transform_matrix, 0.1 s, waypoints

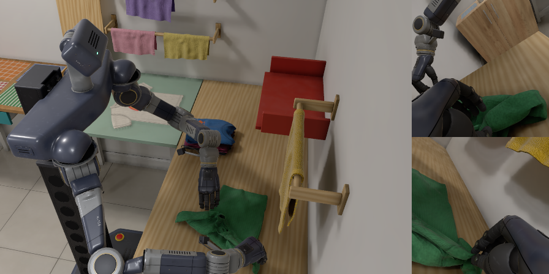R 618 -212 862, 21 26 -94, 58 74 34, 0, tips 16 43 125, 22 55 126, 3 51 125, -13 47 121, -28 49 109. L 425 -29 885, 1 -8 -100, -14 99 -8, 25, tips 15 -29 123, 21 -68 124, 4 -70 124, -13 -70 122, -28 -73 110. Base. Camera 591 -945 1982, -13 75 -64, 99 17 0
right matrix: -0.785 0.582 0.211 0.618 0.619 0.739 0.265 -0.212 -0.001 0.338 -0.941 0.862; gripper: 0.000; thumb: 0.016 0.043 0.125; index: 0.022 0.055 0.126; middle: 0.003 0.051 0.125; ring: -0.013 0.047 0.121; little: -0.028 0.049 0.109
left matrix: -0.990 -0.141 0.013 0.425 -0.142 0.986 -0.082 -0.029 -0.001 -0.083 -0.997 0.885; gripper: 0.025; thumb: 0.015 -0.029 0.123; index: 0.021 -0.068 0.124; middle: 0.004 -0.070 0.124; ring: -0.013 -0.070 0.122; little: -0.028 -0.073 0.110
base: 0.000 0.000 0.000

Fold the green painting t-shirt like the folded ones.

right matrix: -0.785 0.583 0.211 0.618 0.620 0.739 0.265 -0.212 -0.001 0.338 -0.941 0.863; thumb: 0.020 0.078 0.106; index: 0.019 0.033 0.116; middle: 0.005 0.042 0.120
left matrix: -0.993 -0.115 0.012 0.420 -0.116 0.982 -0.152 -0.024 0.006 -0.152 -0.988 0.882; gripper: 0.023; thumb: 0.016 -0.035 0.122; index: 0.021 -0.065 0.124; middle: 0.004 -0.067 0.124; ring: -0.013 -0.069 0.122; little: -0.028 -0.072 0.109
